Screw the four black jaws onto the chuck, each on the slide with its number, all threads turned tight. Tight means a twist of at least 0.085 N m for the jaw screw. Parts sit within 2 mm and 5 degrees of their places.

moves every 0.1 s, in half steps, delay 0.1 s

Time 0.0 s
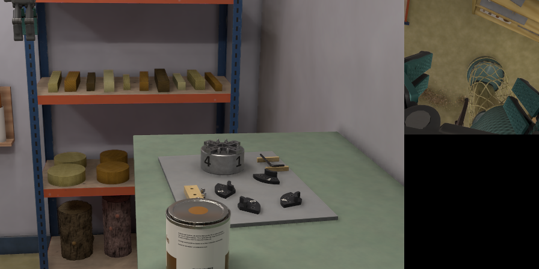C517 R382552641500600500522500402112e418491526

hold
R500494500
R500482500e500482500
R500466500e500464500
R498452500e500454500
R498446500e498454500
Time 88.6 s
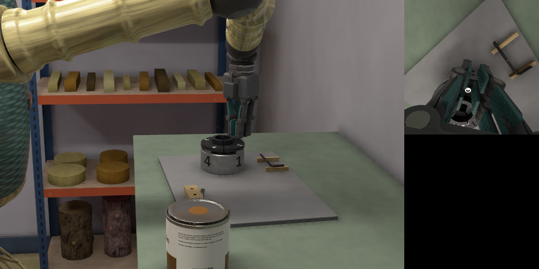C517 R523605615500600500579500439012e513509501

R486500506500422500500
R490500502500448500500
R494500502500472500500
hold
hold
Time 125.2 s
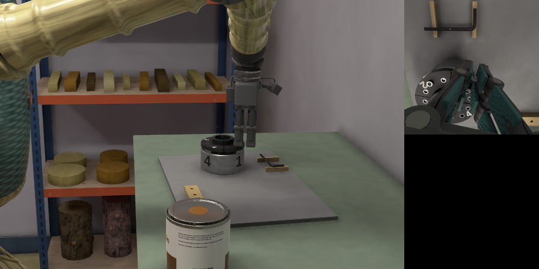C517 R526605595500600500485500401009e510502485

R488500482500604500500
R486500486500604500500
R482500488500602500500
R482500492500600500500
R480500496500598500500
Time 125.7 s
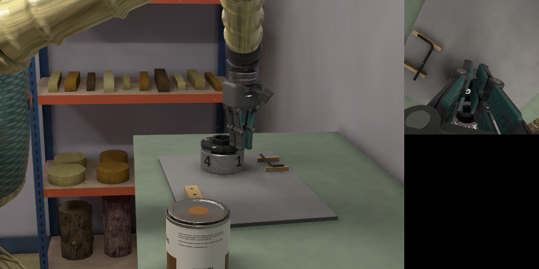C517 R523606591501600500410501456009e506492485

R482500500500588502500e482458524
R486500502500562502500e486468522
R492500502500528500503e494486510
R500500502500488500500
R508500502500452502500
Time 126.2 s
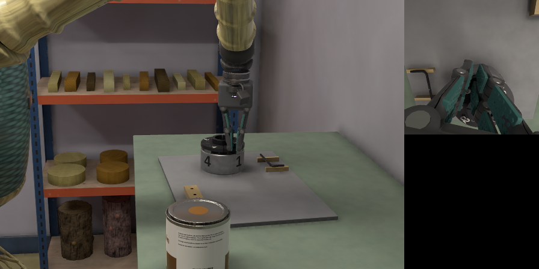C517 R520606590501600500400501509011e503483490

R514500504500422502500
R516500506500404500500
R518498510500396500500
R516500514500394500500
R514500516500394500500
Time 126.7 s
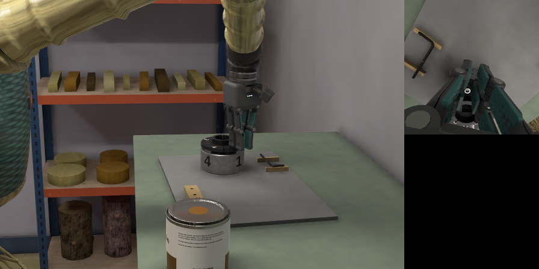C517 R524605592500600500423500437012e507493485

R510500516500396498500
R506500518500400498500
R502500518500404500500
R500500516498422500500
R500500510500448500500
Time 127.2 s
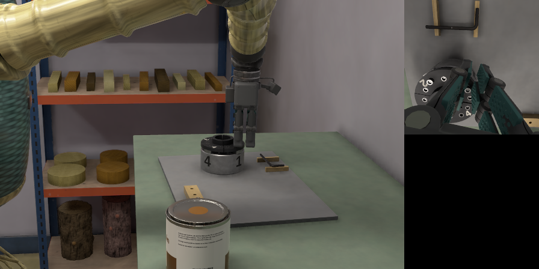C517 R526606596500600500504500400012e511503485

R498500506500472500500
hold
hold
R500498496500522500495
R500500492500546500500
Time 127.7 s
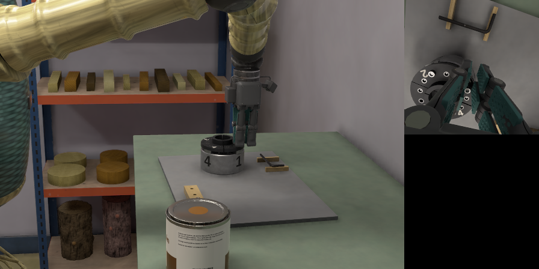C517 R526606597500600500520500402012e511505486

R500500486500572500500e490472498
R496500484500592500500
R492500482500600500500
R488500484500602500497
R486500486500602500500
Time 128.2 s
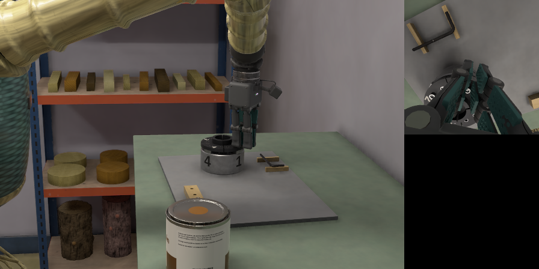C517 R525605593500600500447500416009e509498485

R482500490500602500500
R482500494500600500500
R480500496500598502500
R482500500500584502500
R486500502500560500500e486470522
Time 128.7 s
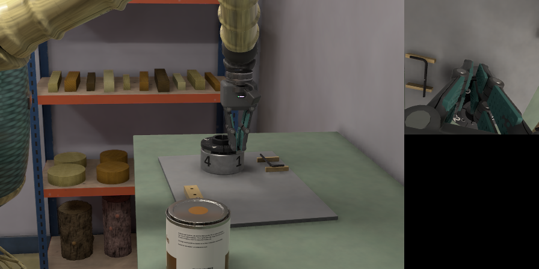C517 R521606590500600500400500492009e505488487

R494500502500524500504e492484514
R502500502500484502500
R510500502500448502500
R516500502500420500500
R518500504498404500500
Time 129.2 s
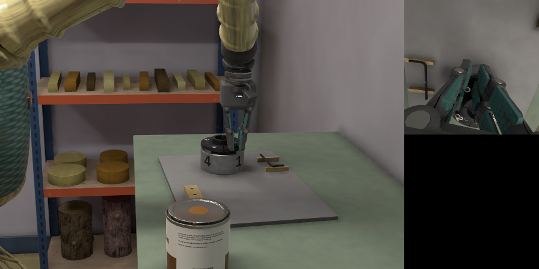C517 R521605591500600500401500485013e504487488

R518498510498398500500
R516500512500398500500
R514502514500398500500
R510500516500398500500
R504500518500400498500
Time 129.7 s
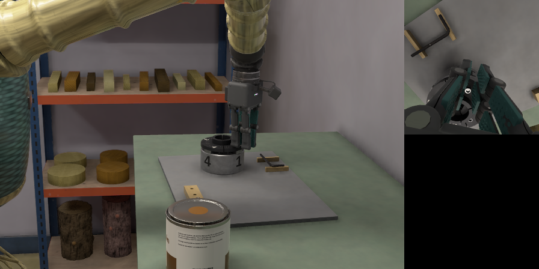C517 R525606594500600500454500411013e509498485

R502500520500404498500
R500500516500424500500
R500498510500452500494
R500500500500492500500
R498500494500530500500
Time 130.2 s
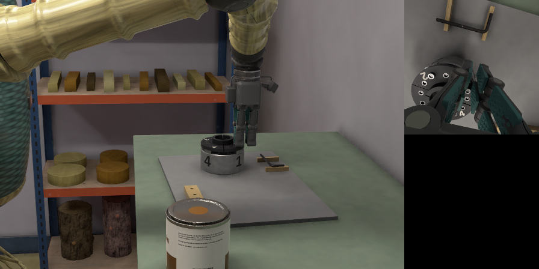C517 R526605597500600500518500402009e511505485

R498500488500564500500
R496500484500588500500e488466498
R492500482500600500500
R490500484500602500500
R486500486500602500500
